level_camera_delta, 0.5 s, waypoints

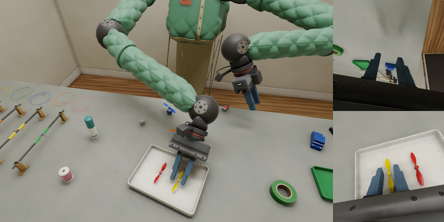R 36 503 258, -35 65 -67, -89 -1 46, 22. L 312 427 496, 45 83 -33, 60 0 80, 34. Camera 524, 0 68 73, 100 0 0

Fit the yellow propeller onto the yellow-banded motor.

R500500500499500499491 L500500500
